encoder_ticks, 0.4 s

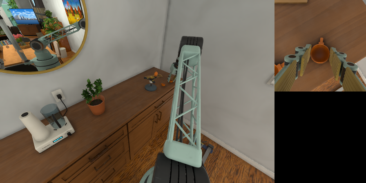R joints 63 67 57 15 38 145, 601 -991 39, 29 -22 -93, -62 -79 -1, 48. Torso joints 250. Camera 42 149 778, 56 -56 -61, -70 -71 0
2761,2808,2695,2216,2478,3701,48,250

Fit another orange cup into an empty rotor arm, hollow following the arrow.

2759,2802,2699,2201,2476,3706,38,250
